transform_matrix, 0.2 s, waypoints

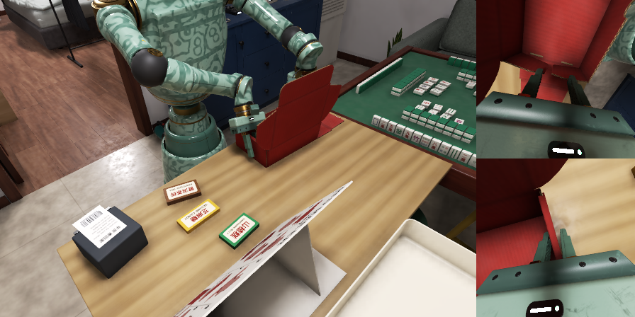R 534 -99 811, 50 -22 -84, -17 -97 15, 19. L 524 143 861, 0 -1 -100, -100 5 0, 49. Base. Camera 1080 -635 1442, -58 49 -65, 68 73 -5
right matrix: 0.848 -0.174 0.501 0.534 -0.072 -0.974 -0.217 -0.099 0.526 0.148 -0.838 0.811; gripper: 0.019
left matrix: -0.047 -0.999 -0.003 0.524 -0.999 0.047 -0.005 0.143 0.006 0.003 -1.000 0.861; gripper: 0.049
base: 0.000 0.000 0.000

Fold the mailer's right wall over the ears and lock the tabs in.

right matrix: 0.843 -0.198 0.500 0.537 -0.072 -0.963 -0.260 -0.101 0.533 0.183 -0.826 0.811; gripper: 0.012
left matrix: -0.050 -0.999 0.000 0.522 -0.999 0.050 -0.003 0.142 0.003 0.000 -1.000 0.851; gripper: 0.050
